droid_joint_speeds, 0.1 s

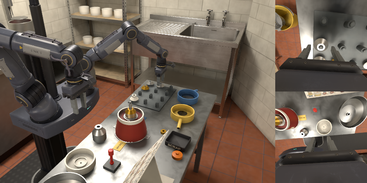R joints 2 6 14 100 -21 79 16, 401 -228 316, 0 0 -100, 1 -100 0, 40. L joints 28 45 -34 71 15 53 -57, 420 599 57, 0 0 -100, 1 -100 0, 70. Torso joints 494. Base. Camera 977 -809 839, -41 77 -50, 88 47 -1

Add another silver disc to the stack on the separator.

[0.00, 0.00, 0.00, 0.00, 0.00, 0.00, 0.00, 0.64, 0.07, 0.12, 0.05, -0.01, 0.04, -0.11, -0.02, 0.36, 0.000, 0.000, 0.000, 0.00]
